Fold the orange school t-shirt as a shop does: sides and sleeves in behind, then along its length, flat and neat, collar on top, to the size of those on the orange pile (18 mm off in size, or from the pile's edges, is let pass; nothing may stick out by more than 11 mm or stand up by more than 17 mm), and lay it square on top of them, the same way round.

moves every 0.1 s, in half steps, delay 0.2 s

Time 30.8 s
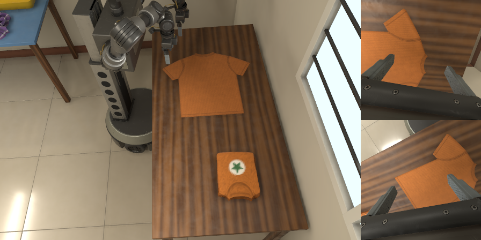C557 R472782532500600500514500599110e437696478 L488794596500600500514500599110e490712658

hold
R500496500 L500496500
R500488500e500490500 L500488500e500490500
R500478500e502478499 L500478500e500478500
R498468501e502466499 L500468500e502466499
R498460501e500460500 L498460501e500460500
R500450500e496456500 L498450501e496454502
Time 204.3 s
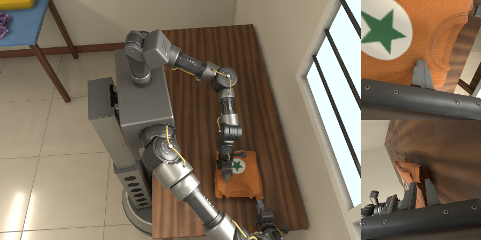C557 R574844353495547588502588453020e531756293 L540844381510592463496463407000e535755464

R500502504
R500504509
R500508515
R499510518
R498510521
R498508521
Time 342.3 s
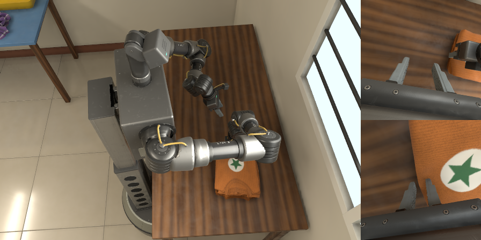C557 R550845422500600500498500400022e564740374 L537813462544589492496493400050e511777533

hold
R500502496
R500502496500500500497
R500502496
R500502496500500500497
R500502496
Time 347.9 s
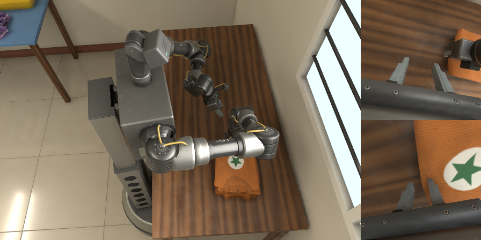C557 R550845427500600500498500400030e563741378 L537813462544589492496493400050e511777533

R500476500
R502472499498502501500
R500472496498508501500
R500476491500516500500
R501476487500524500500
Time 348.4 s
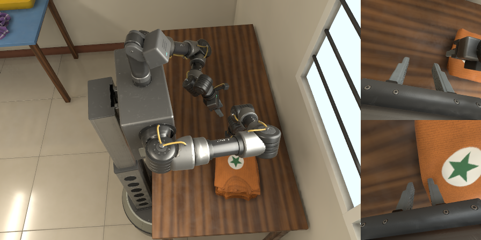C557 R550841427500600500498500400030e564737378 L537813462544589492496493400050e511777533

R502474484500530500540e506482480
R502474479500534500540e506482475
R502474475500536500540e507482471
R503476468500538500540
R503476463500538500540
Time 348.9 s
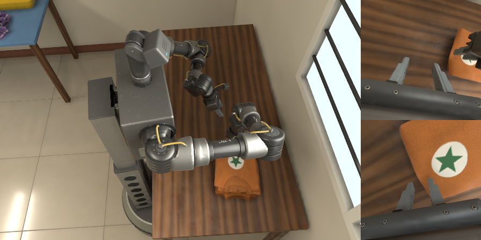C557 R550834424500600500478500402030e565733373 L537813461544589492496493400050e511777533

R505478456499538503537
R505482452499538503500
R507486447500538500500
R506488445500536500500
R506492440500538500500
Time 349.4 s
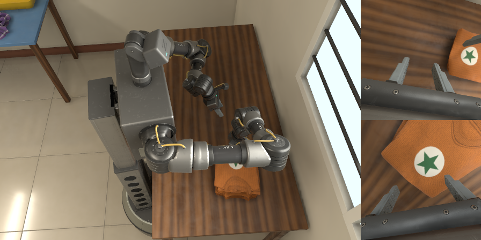C557 R551827413500600500442500418100e567730361 L537813462544589492496493400050e511778533

R506496440500538500500
R506500440498538501500e494496442
R505502443498538501500e492496447
R506506445498538501500e490500443
R505508447501538502500e486504445
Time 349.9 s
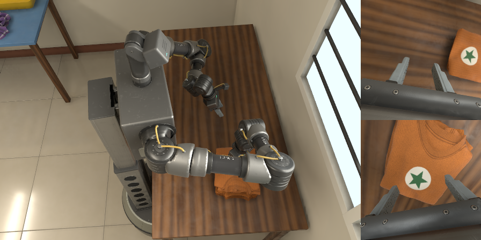C557 R553825397500600500418500443100e566729345 L537813461544589492496493400050e511778533

R506510454501538502500
R505510458500536500500
R504514465498534501500
R502514471498530501500
R502512475498526501500
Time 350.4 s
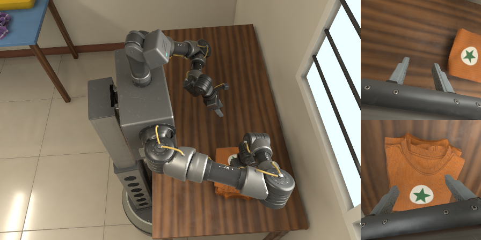C557 R555827384499600500403499475100e562730330 L537813461544589492496493400050e511778533

R502512479500522500500
R502512484500516500500
R501510488500512500500
R499506494
hold
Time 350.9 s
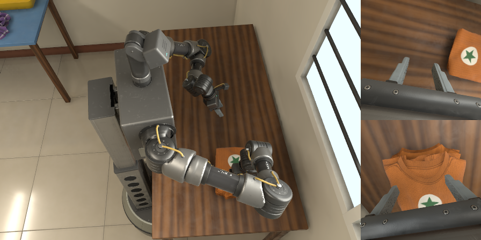C557 R555831377499600500400499498100e560732324 L537813461544589492496493400050e511778533

hold
hold
R500514500499502503500
R500528500499504503500
R500534500
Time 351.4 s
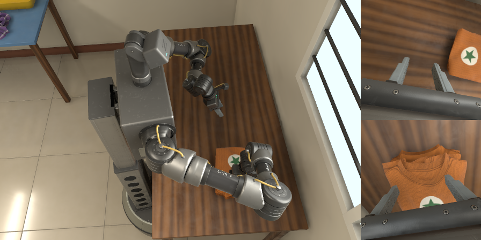C557 R555832377498600500400498501100e559733323 L537813462544589492496493400050e511777533

R500534500
R500532500
R500530500
R500522500
R500516500
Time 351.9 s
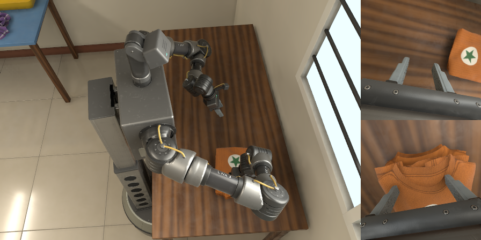C557 R555841376497600499400497502100e559739325 L537813461544589492496493400050e511777533

R500508500
hold
R499502498
hold
R500500496
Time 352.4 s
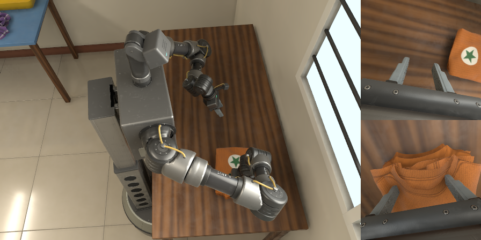C557 R555844376497600499400497502100e558742325 L537813462544589492496493400050e511777533

R499500494
R499500492
R499502492
R501502493
R501500493
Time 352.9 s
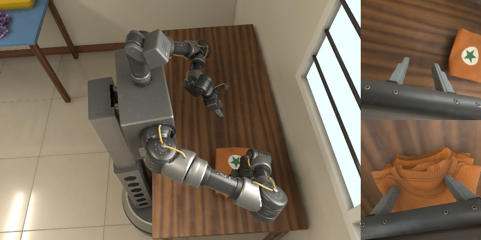C557 R555844375497600500400497502100e558742324 L537813462544589492496493400050e511778533

R499500494e501492497
hold
hold
R499502498
hold
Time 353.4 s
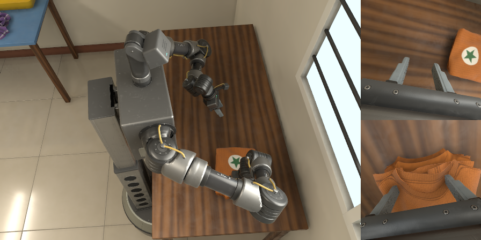C557 R555844374498600500400498502100e558741323 L537813462544589492496493400050e511777533

R501502497
R500502496
R499502494
R499502494
R499500494
R499500494
R499502494
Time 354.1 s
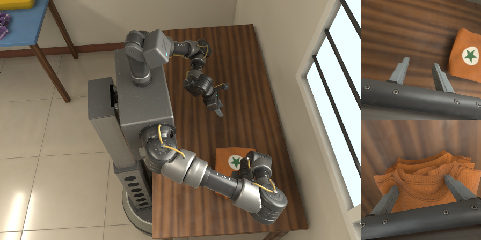C557 R555844373498600500400498502100e557741322 L537813462544589492496493400050e511777533

R500502496
hold
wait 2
R499494498
R499486498
R500480500
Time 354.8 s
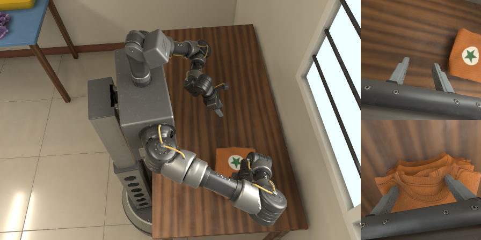C557 R555844372498600500400498502100e557741321 L537813462544589492496493400050e511777533

R498478501
R500480500500492500500
R503484501500484500500
R503484501501474502500
R502484499501468502460
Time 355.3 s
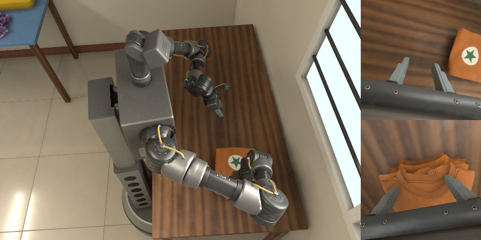C557 R555839372498600500400498500100e557738320 L537813462544589492496493400050e511777533

R504484498502466499460
R505486498502464499460
R508486499502462499460
R510484498500460500460e504480505
R512484497500460500460e503480503
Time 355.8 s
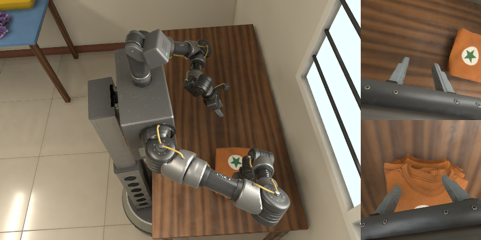C557 R556835371497600500404497472082e557734319 L537813462544589492496493400050e511777533

R514488498502462499470e501482497
R518490496502462499500
R519490494501462497500
R517492494499462498500
R519496494500462500500
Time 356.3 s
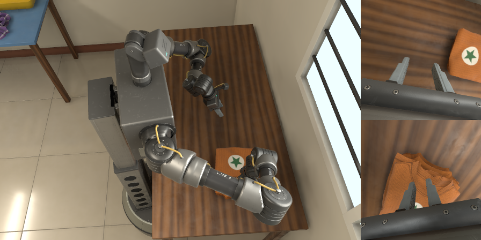C557 R560832371498600500421498439023e558729319 L537813462544589492496493400050e511777533

R520498495500462500500
R520500495501462497500
R518502496502460499500
R519504494502462499500
R517506494499462498500
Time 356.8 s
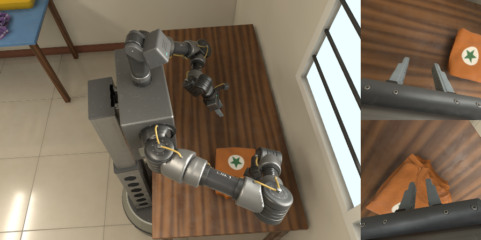C557 R565831369499600500447499415023e558728319 L537813462544589492496493400050e511777533

R515508495499462498500e504496509
R513510499500462500500e504496509
R512510497502462499500e502498505
R509512496502462499500
R505512498500462500500
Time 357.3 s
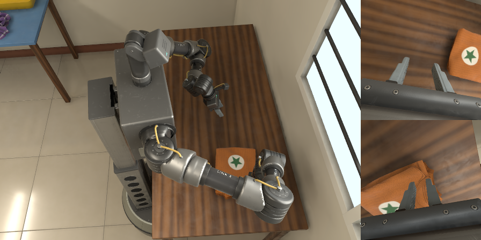C557 R569833368499600500481499402023e559727320 L537813462544589492496493400050e511777533

R506510499499464498500e499510498
R504512500499466498500e497522497
R502512499500476500500 L500500500
R499510498500484500500
R500506500500492500500
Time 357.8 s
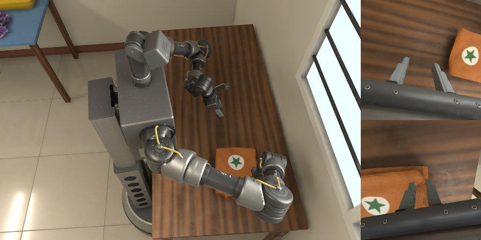C557 R571836367500600500515500401023e559729321 L537813462544589492496493400050e511778533

hold
hold
R498500501
hold
hold
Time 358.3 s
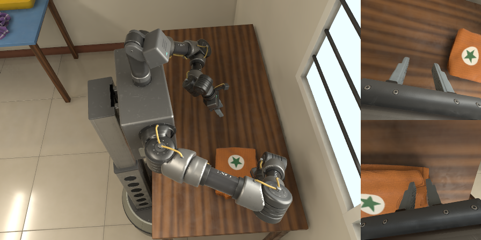C557 R571837367500600500523500403023e559730321 L537813462544589492496493400050e511777533

R502510499
R504520498
R503524497
R502522499
R500518500
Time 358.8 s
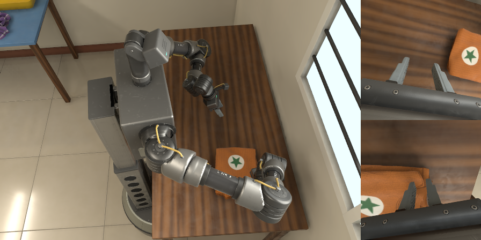C557 R571839367500600500522500403023e559732321 L537813461544589492496493400050e511777533

R500514500
R500510500
R498506501
hold
hold
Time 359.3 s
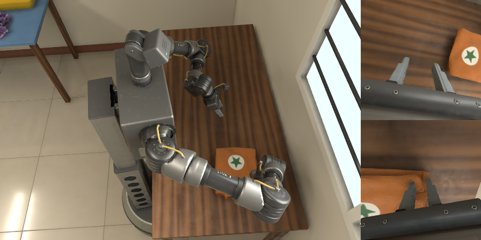C557 R572844367500600500522500403023e558735322 L537813461544589492496493400050e511777533

R500502500
R500504500500500500497
hold
R499500503
R499500503500500500497
R499502503
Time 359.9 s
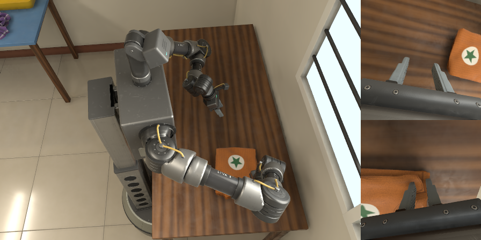C557 R572844367500600500522500403020e558736322 L537813461544589492496493400050e511777533

R499502503500500500497
R499500503
R499500503500500500497
R500500504
R500500504500500500497
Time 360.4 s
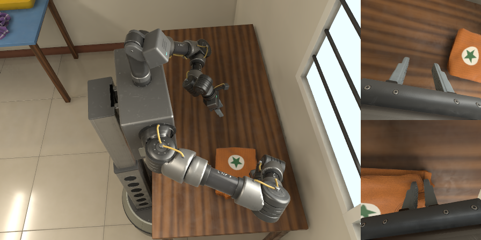C557 R571844368500600500522500403015e559736323 L537813461544589492496493400050e511777533

hold
R499502503500500500497
R497502503
R499500503
hold
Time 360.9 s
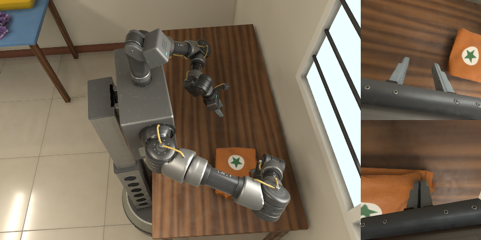C557 R571844369500600500522500403003e559736323 L537813461544589492496493400050e511777533

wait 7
R500498500
R500494500
R500492500
R500492500
R499496498
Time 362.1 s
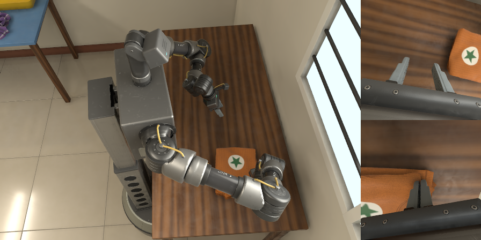C557 R571844369500600500522500403003e559735323 L537813461544589492496493400050e511777533

R500498496
R501500493
R501500493
R501500493
R500500491
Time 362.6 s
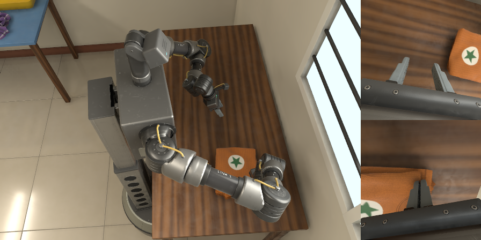C557 R571843369500600500522500403003e559735323 L537813461544589492496493400050e511777533

R500500491
R501500493
R501500493
hold
R500500496
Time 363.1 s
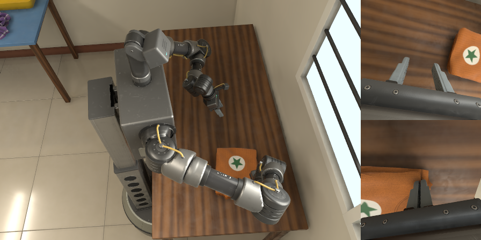C557 R572843366500600500522500403003e558735321 L537813461544589492496493400050e511777533

hold
hold
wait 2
R500502500
R500504500
R500504500
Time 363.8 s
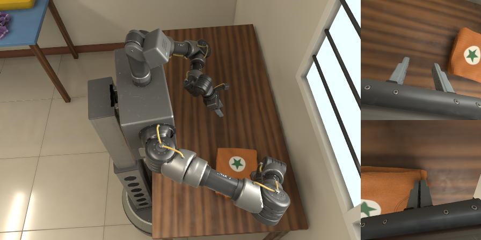C557 R572843366500600500522500403003e558735320 L537813461544589492496493400050e511777533

R499504498500500500507
R500502496
R501502493500500500514
R501500493
R501500493500500500507
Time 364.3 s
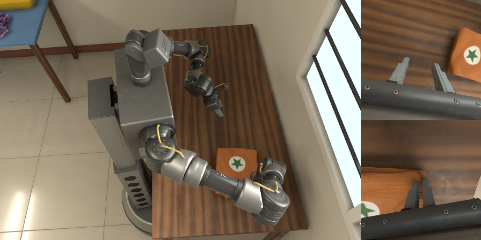C557 R572844365500600500522500403015e558735320 L537813461544589492496493400050e511777533

R501500493
R501500493500500500507
R501500493
R501500493
hold
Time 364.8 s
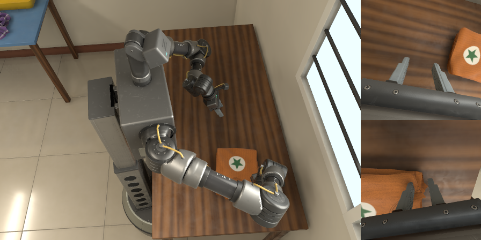C557 R572844363500600500522500403031e557735319 L537813461544589492496493400050e511777533

R501498497
R500490500
R500482500
R500478500
R499474498
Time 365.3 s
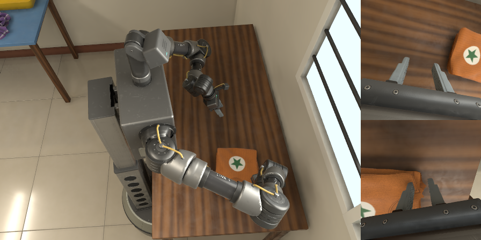C557 R572843362500600500522500403030e557734318 L537813461544589492496493400050e511777533

R498470496499500498500
R497466497501500497500
R497462493500502496500e494468483
R493460490500504496500
R491458484499504494500
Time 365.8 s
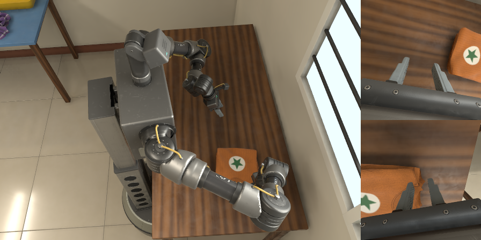C557 R572835361501600500522500402030e556730315 L537813461544589492496493400050e511777533

R487456482501504493500
R484456474500504491500
R482458471501506488500
R481458467501506487500
R477460464501506487500
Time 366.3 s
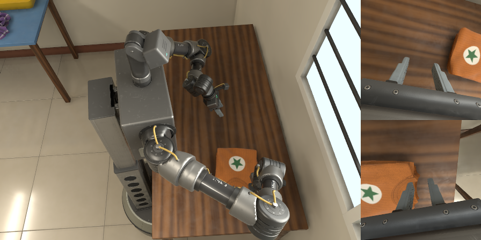C557 R569823356509600500518499402030e551722307 L537813461544589492496493400050e511778533

R474464461502508486500
R473468459502508486500
R470474458502508486500
R472478458502506486500
R473482459501506488500
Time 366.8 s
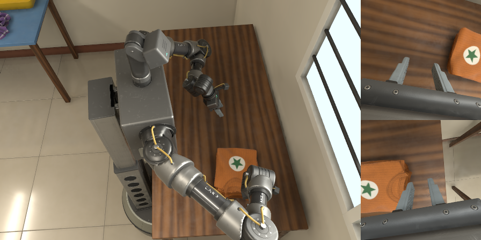C557 R563814347521598501512499401030e540718293 L537813462544589492496493400050e511778533

R475484463501506488500
R476488467502506490500
R479490472500504491500
R488494483
hold
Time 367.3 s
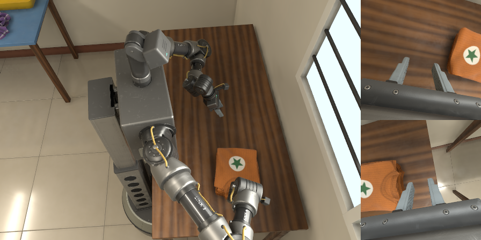C557 R555809336533595502506500400030e524719280 L537813461544589492496493400050e511778533

hold
hold
R509506516500498504493e528490518
R518512531500496509500
R528516542499496512500
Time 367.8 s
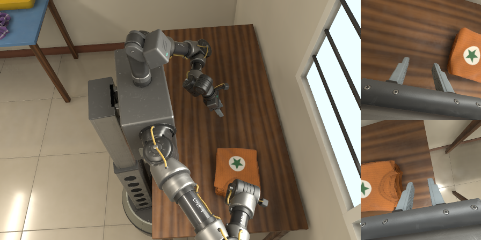C557 R555809335534594501506499400030e521720278 L537813462544589492496493400050e511778533

R529518546497494512500
R531522550498494514500
R531524550498494514500
R530528548498494514500
R528532549499494513500
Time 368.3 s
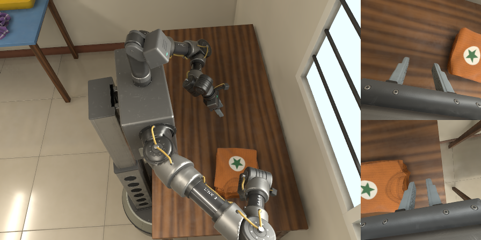C557 R562814347522597501510498401023e538718291 L537813462544589492496493400050e511777533

R528538547500494515500
R525538541499494513500e543514557
R521540537499496512500
R518542531499496512500
R514544527500496509500
